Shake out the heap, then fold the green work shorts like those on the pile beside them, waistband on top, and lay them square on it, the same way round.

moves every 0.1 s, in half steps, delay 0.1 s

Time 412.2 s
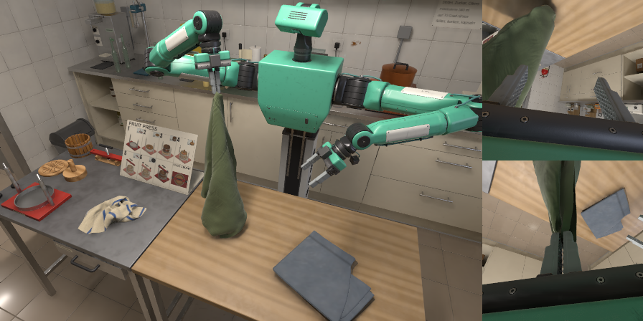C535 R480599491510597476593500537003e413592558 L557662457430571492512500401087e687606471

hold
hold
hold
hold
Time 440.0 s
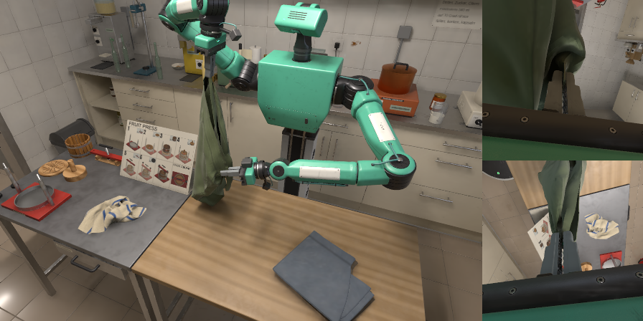C535 R474584490488599506457500410003e436550566 L481668471404521517482500402003e625645446

hold
hold
hold
L502498502
R502500502500492500500 L514494497500498496500
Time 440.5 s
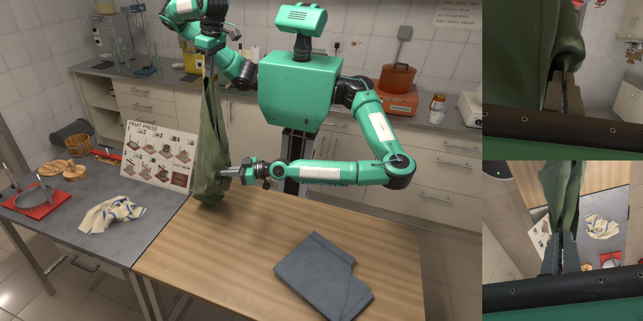C535 R474584490488599506457500410003e436550566 L481668471404521517482500402003e625645446

R502504502500482500500 L527490491499496492500
R502506504500472500500 L541488488499496486500
R502508504500466500500 L549486485499496484500
R500510502500462500500 L551482483498494482500
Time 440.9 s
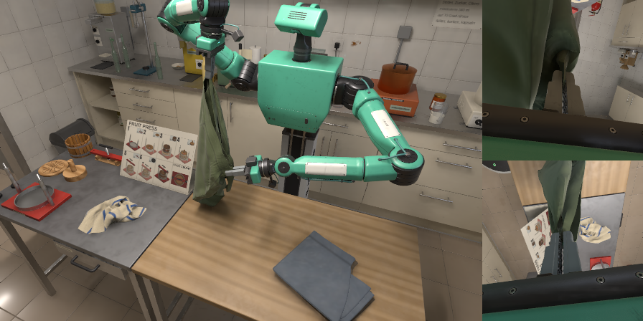C535 R474585490487599504471500404003e434551566 L487666468405528515485500401003e629639445

R500510502500462500500e490514497 L551480485498494480500
R500510504500462500500e490512499 L549480485498496480500
R498510504500462500500e488514497 L547478486498496480500
R498510504500462500500 L545476488496494482500
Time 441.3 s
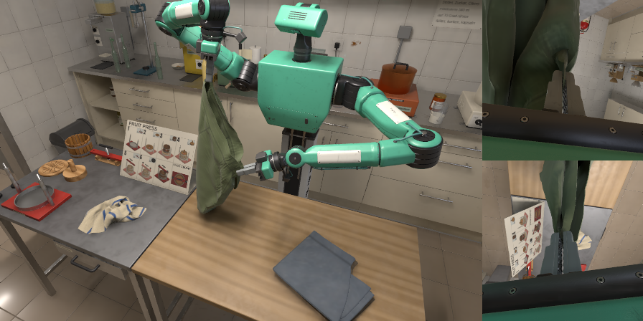C535 R474588490487599500503500400003e431555566 L499661464410542510489501401003e638617444

R498510504500462500500 L543478488496494482500e515408511
R498510502500462500500 L541478490498494480500e507400515
R498512502500462500500 L539474490498494480500e506402520
R498512504500462500500 L536474495498496480500e506420520
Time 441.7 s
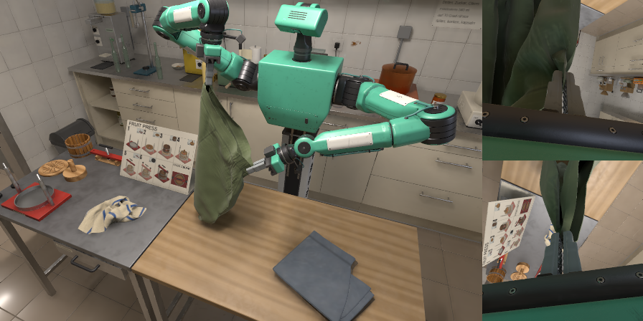C535 R473591490487599497527500404003e428558566 L507658461415553506493500400003e641603446

R498510504500462500500 L534472495498496480500e508432519
R496512504500464500500 L534472495500496480500e510446519
R492512505500464500500 L536470495500494482500e514458519
R493512507500462498500 L534468497500496482500
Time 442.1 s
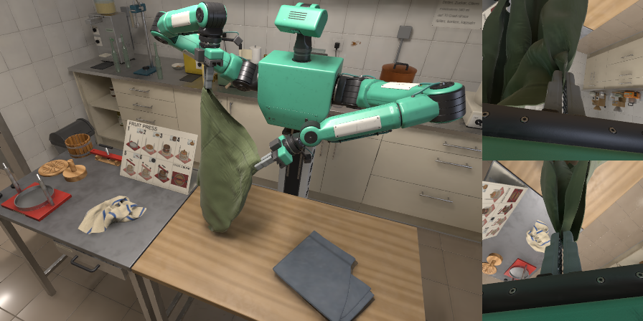C535 R472594491489599494552500415003e425562567 L514652459424564503496501400003e644588451

R493512509502462498500 L534468497500496480500
R491514509502462500500 L532466499500496480500
R491514507500462500500 L530464499500496482500
R489512507500462498500e485522507 L530464499500496482500
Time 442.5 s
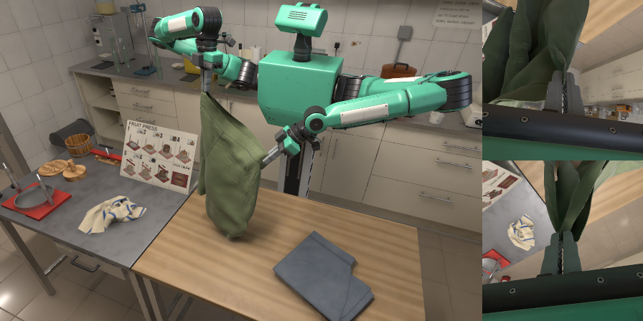C535 R470598492492599491576500436003e420569569 L522644458434576501500501400003e648580455

R489512507502462498500e487520507 L528462499498496480500
R491512509502462500500 L526462502498494480500
R491512509500462500500 L524462504500494482500
R491512509500462500500 L522462504500496482500
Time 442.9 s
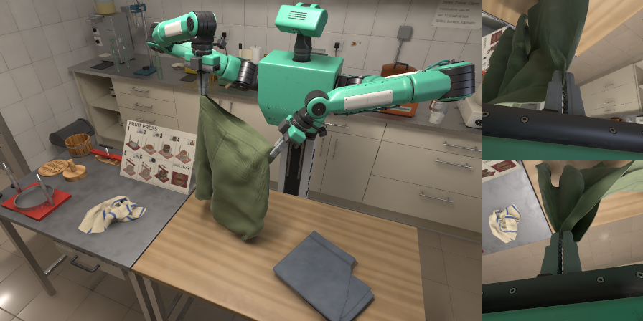C535 R467600493495599491590500456003e418572570 L526638458444583498503500400003e649575458

R493510507500464500500 L520462504500496480500
R493510507500464500500 L518462504502496480500e484482503
R493510507502462500500 L519462506502496480500e484488501
R493510507502462500500 L519462506502498480500
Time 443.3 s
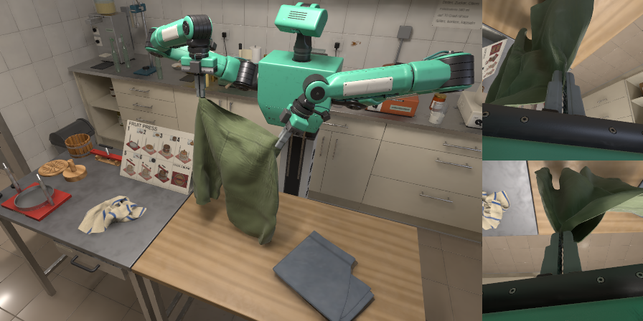C535 R465603494498599490598500482003e415577572 L530630459457590498506500400003e647570460

R495510507500462500500e492516503 L519460508500498480500
R495510507500462500500e492514505 L519458508500496482500
R493510507500462500500e492516503 L519458510502496482500e480482506
R493510507500462500500e492518501 L517458510502496480500
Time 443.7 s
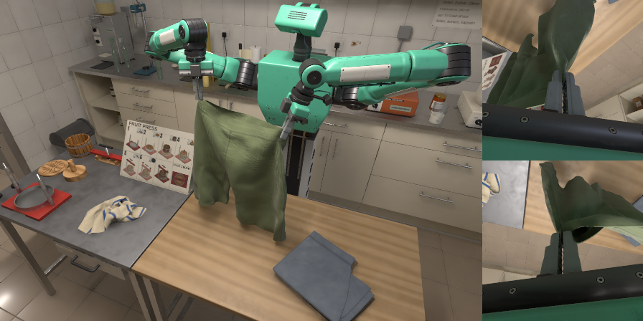C535 R463606495502600491599500514003e413581573 L535621460472596498509500400003e643564463

R494508505500462500500e494516501 L517460508502498480500
R495508507502462502500e494516499 L515458511502498480500e474488502
R495508507502464502500 L515458513502496482500e473500492
R496506504500472500500e493524493 L513468509501496484500e475504490
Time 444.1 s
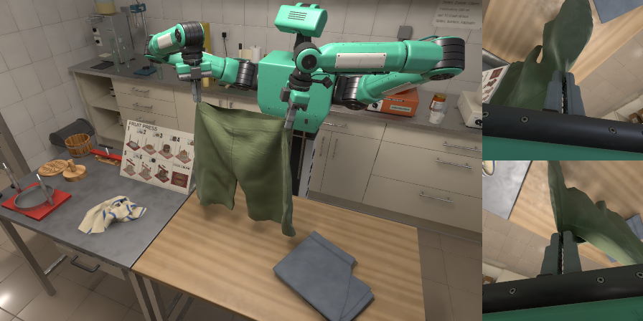C535 R461609496504600492591500541003e411585574 L537612462486599499511501401003e638561463

R498504504500480500500e491532487 L509478507501498490500e481504492
R498500504500490500500 L505488506499500494500e487504495
L504494504500500498500e494502497
hold
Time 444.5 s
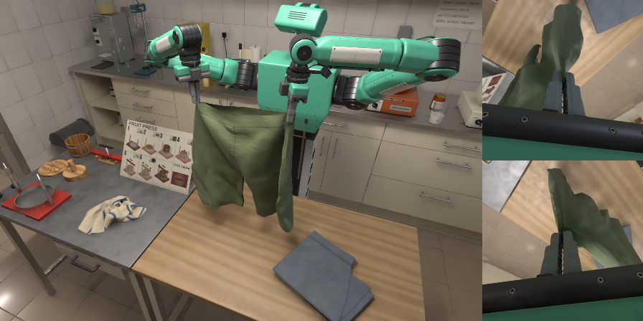C535 R461610496505600493587499549003e410589572 L538610463492600499511500401003e636562463

hold
R504498502
hold
hold
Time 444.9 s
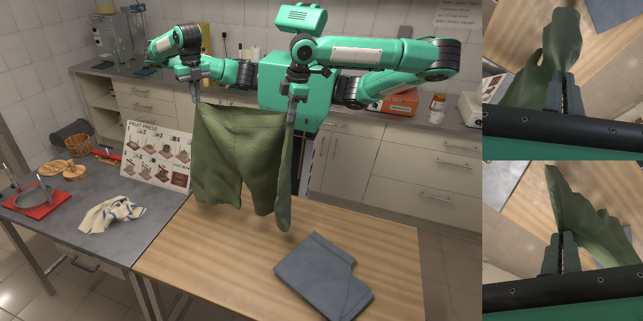C535 R461609496505600493587500549003e410589573 L538609463491600499512500401003e636562463

hold
hold
hold
hold
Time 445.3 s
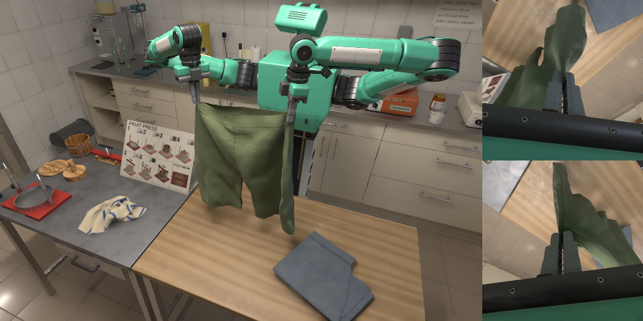C535 R461609496505600493587499549003e410589572 L538610463491600499512500401003e636562463

hold
hold
hold
hold
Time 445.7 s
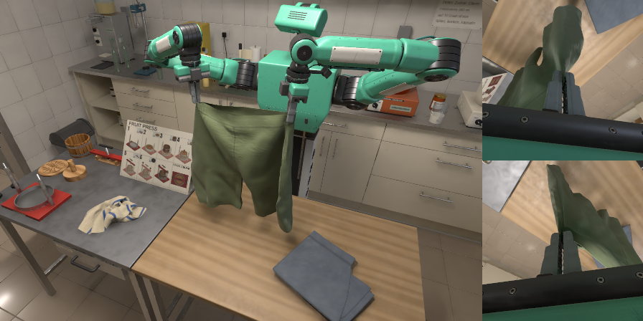C535 R461609496505600493587499549003e410589572 L538610463491600499512500401003e636562463

hold
hold
hold
hold
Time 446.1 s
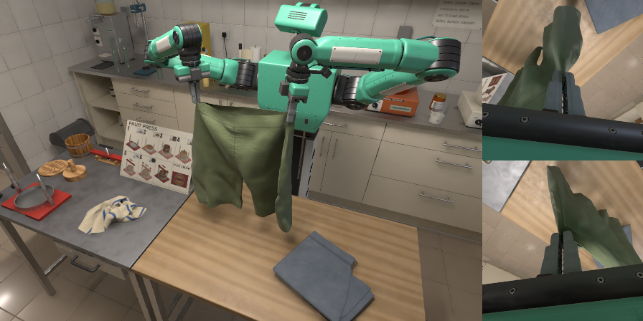C535 R461609496505600493587499549003e410589572 L538610463491600499512500401003e636562463

hold
hold
hold
hold
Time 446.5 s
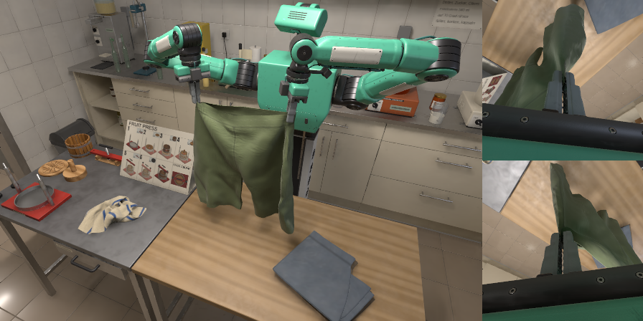C535 R461609496505600493587499549003e410589572 L538610463491600499512500401003e636562463

hold
hold
hold
hold
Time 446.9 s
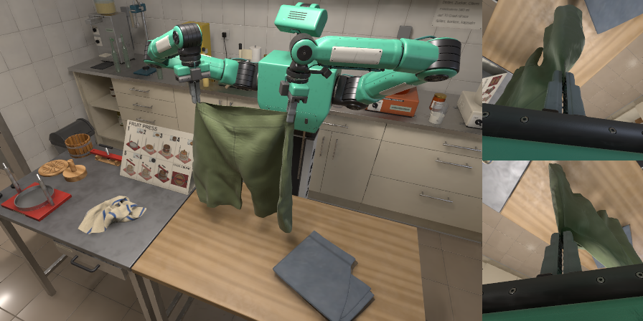C535 R461609496505600493587499549003e410589572 L538610463491600499512500401003e636562463

hold
hold
hold
hold
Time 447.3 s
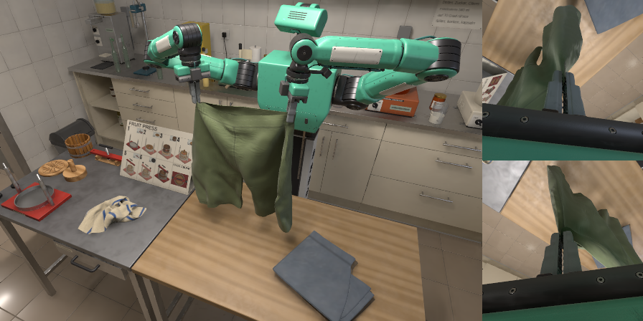C535 R461609496505600493587499549003e410589572 L538610463491600499512500401003e636562463

hold
hold
hold
hold
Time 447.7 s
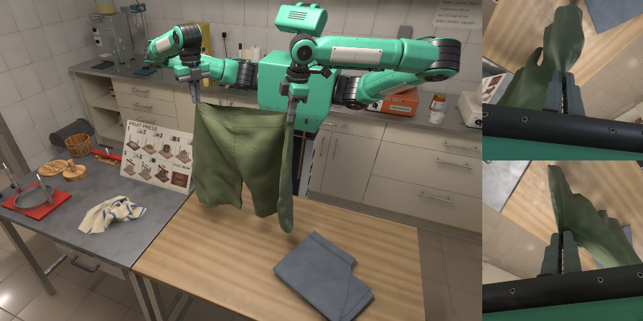C535 R461609496505600493587499549003e410589572 L538610463491600499512500401003e636562463

hold
hold
hold
hold
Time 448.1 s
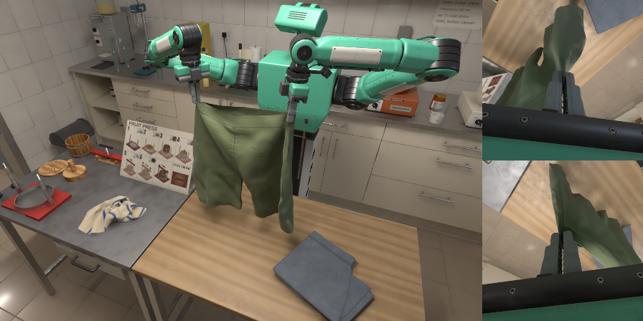C535 R461609496505600493587499549003e410589572 L538610463491600499512500401003e636562463

hold
hold
hold
hold
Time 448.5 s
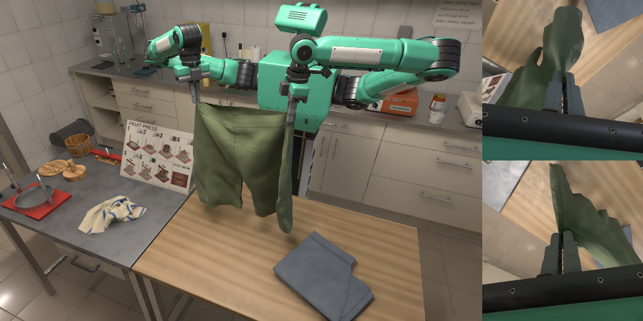C535 R461609496505600493587499549003e410589572 L538610463491600499512500401003e636562463

hold
hold
hold
hold
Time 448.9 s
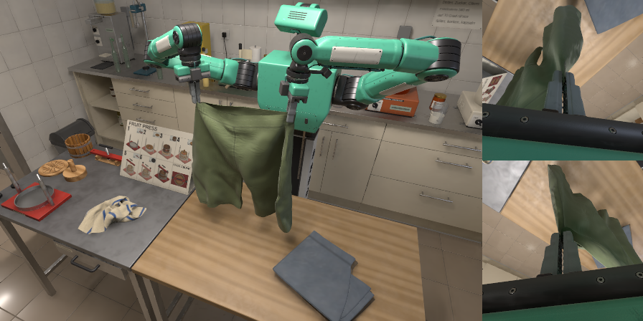C535 R461609496505600493587499549003e410589572 L538610463491600499512500401003e636562463

hold
hold
hold
hold
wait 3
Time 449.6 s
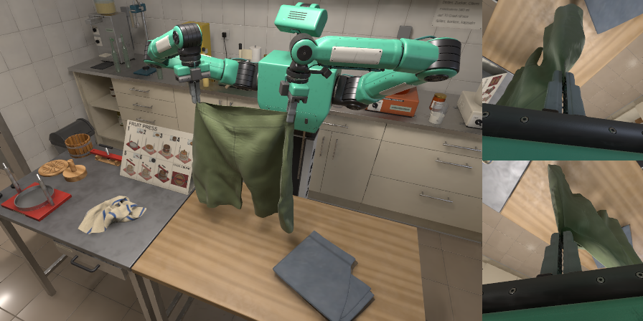C535 R461609496505600493587499549003e410589572 L538610463491600499512500401003e636562463

hold
hold
hold
hold
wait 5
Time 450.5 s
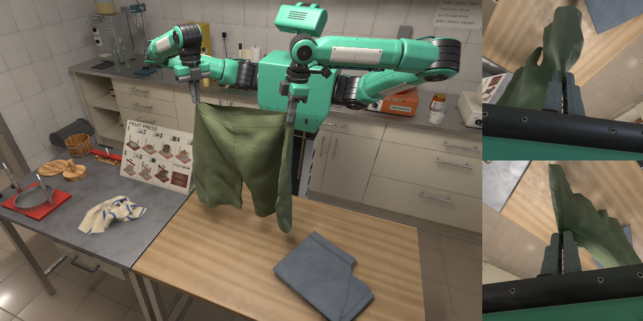C535 R461609496505600493587499549003e410589572 L538610463491600499512500401003e636562463

hold
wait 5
R503458514500506502500 L503458510500492500500
R502420524500512502500 L504418520500484500500e496466524
R505400536498516502500 L507400531498480500500e495454535
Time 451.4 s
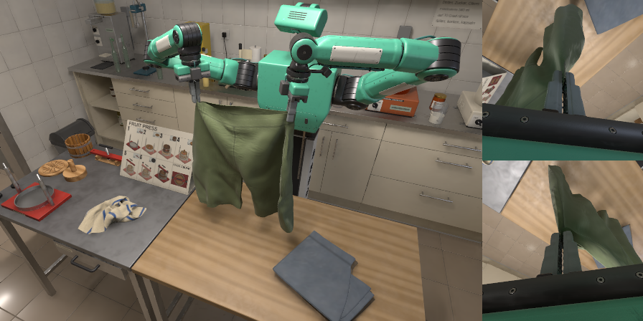C535 R461607496504600493588500547003e410588572 L538607463492600499514500401003e636561463

R506406540498518500500 L508406539498482500500e493458535
R503422532500512500500 L503422532500488500500e488468527
R498444520 L498444518e488480517
R497472506 L497472506
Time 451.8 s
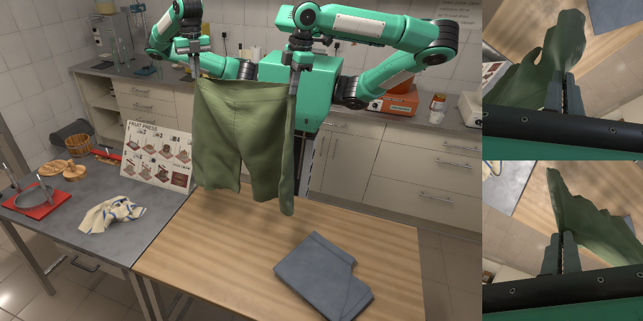C535 R461586504503600491593500537003e414579574 L539586471491600497526500403003e634551471

R495508492 L497508492
R479608446e483548488 L481608446e488544457
R463692409e474582478 L463694407e475578428
R469658425e480564482 L469660423e479564446
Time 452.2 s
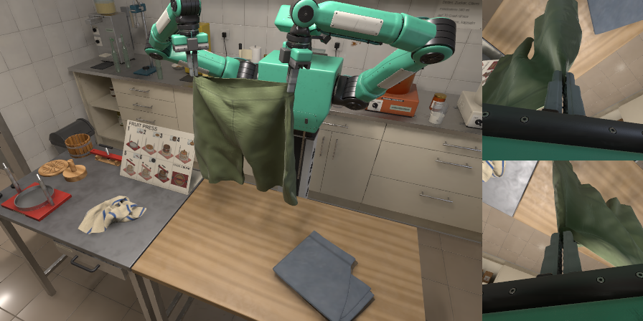C535 R459593500503600491593500537003e412582573 L536593467491600497526500403003e633554468

R490546477 L492546477
R527388556 L527388558e519458534
R553292612 L553292612e524424566
R545334594 L545334592e513442553
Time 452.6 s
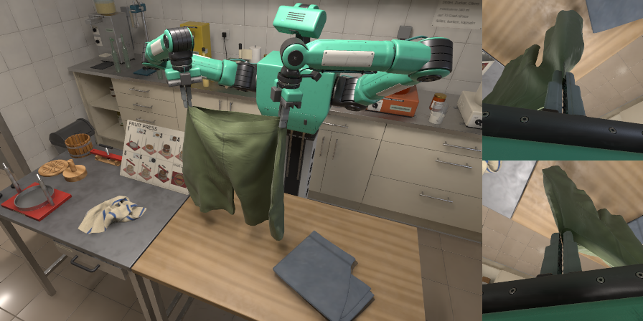C535 R455605493504600493593499537003e411587573 L533605459492600499526501403003e632558465

R515456529 L517458527e497490510
R472610432 L472614432e480546456
R446706378 L446706378e469580425
R459666409 L461666409e479564444
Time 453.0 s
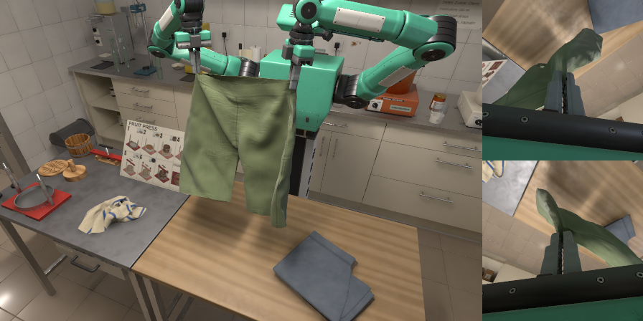C535 R458598499503600491593501537003e411587572 L536599465492600497526500403003e631559464

R492544481 L492544481
R535382571 L535384571e519458536
R557286619e528418517 L557288619e526424568
R545334592e525432508 L545334592e513444551
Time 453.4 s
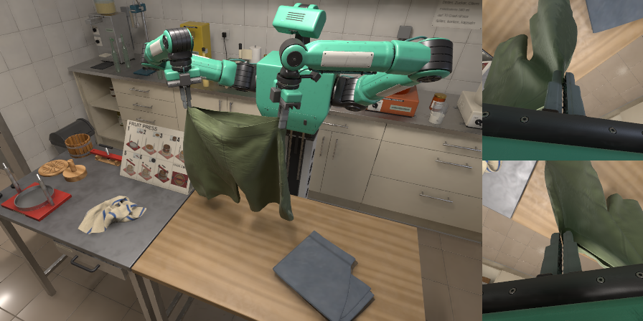C535 R455605493504600493593499537003e410587573 L533605459492600499526501403003e632558465

R512458521 L512460519e495490509
R469614427 L467614425e480546456
R446706378 L446706376e469580427
R462662413 L462664413e479564446
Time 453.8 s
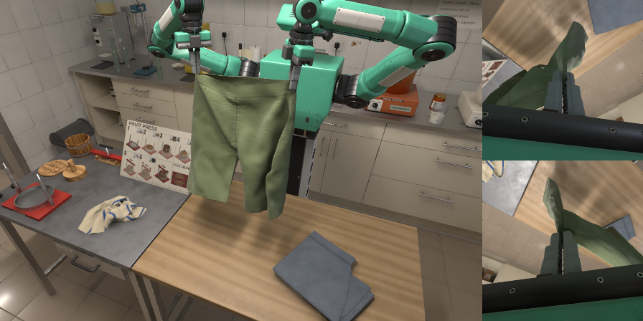C535 R460592502503600491593501537003e412582573 L538592469491600497526499403003e633554469

R490558479 L492560479
R520480538 L519480536
R530458560 L532460559
R525472550 L527474552
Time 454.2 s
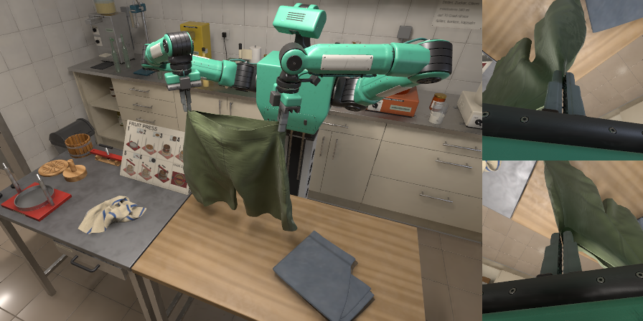C535 R456611493503600492593500537003e409590574 L533611459491600498526500403003e632560463

R515494531 L515496531
R505506512 L505506512
R502502504
hold
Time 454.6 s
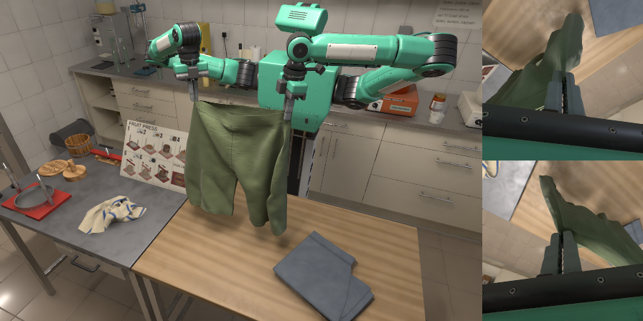C535 R458610499503600492593500537003e409590576 L536610466492600498526500403003e634560464

hold
L507494507
hold
hold
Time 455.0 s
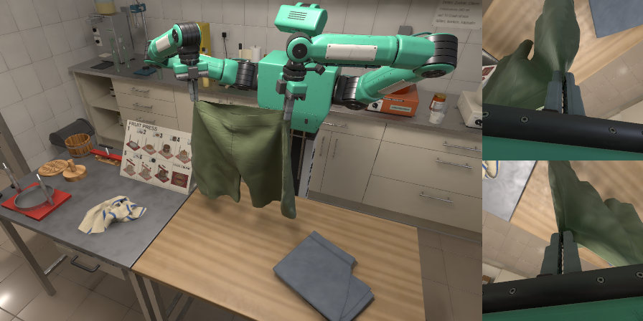C535 R459609500503600492593500537003e409590576 L536609467492600498526500403003e634559464

hold
hold
hold
hold
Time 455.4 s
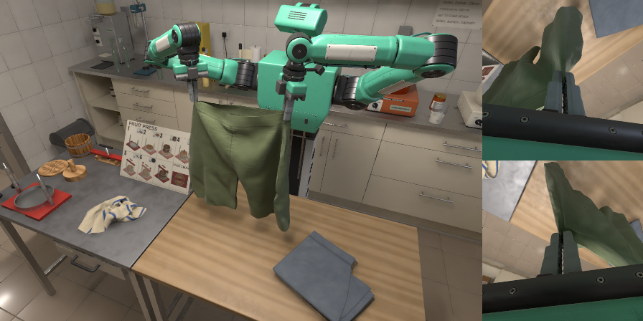C535 R458610500503600492593500537003e409590576 L536610466492600498526500403003e634559464

hold
hold
hold
hold
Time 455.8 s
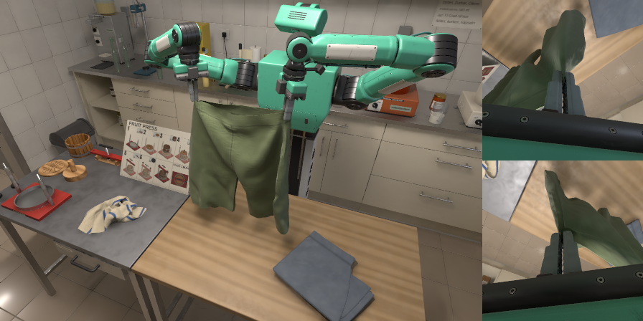C535 R458609500503600492593500537003e409590576 L536609466492600498526500403003e634559464

hold
hold
hold
hold
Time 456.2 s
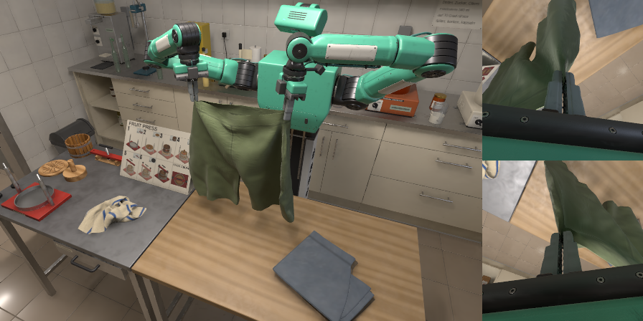C535 R458609500503600492593500537003e409590576 L536609466492600498526500403003e634559464

hold
hold
hold
hold
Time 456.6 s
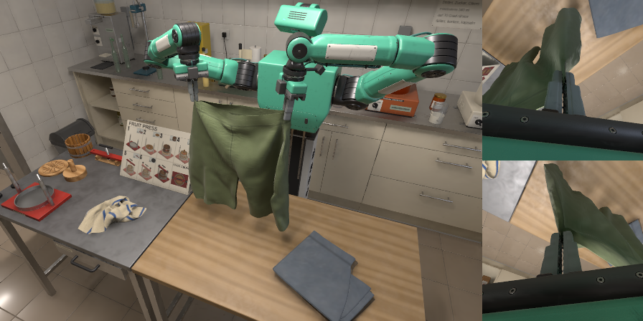C535 R458609500503600492593500537003e409590576 L536609466492600498526500403003e634559464

hold
hold
hold
hold
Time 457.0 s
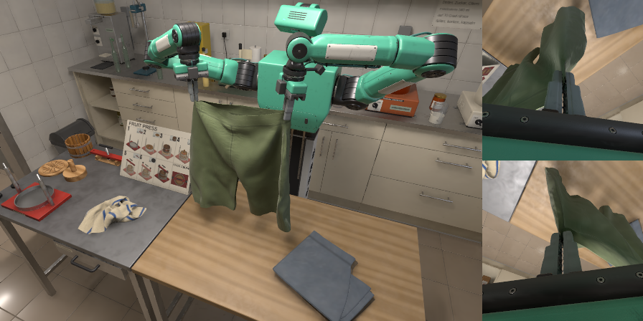C535 R458609500503600492593500537003e409590576 L536609466492600498526500403003e634559464

hold
hold
hold
hold
